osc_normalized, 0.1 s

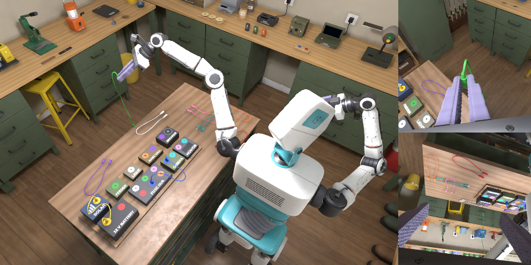R 382 21 381, -15 78 -61, -98 -19 0, 128. L -27 815 478, -60 48 -64, 62 78 1, 11. Base. Camera -656 -77 1325, 52 36 -77, 58 -81 1

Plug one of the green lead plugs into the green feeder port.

[0.000, 0.000, 0.000, 0.000, 0.000, 0.000, -1.00, 0.000, 0.000, 0.000, 0.000, 0.000, 0.000, 1.00, 0.000, 0.000, 0.000]
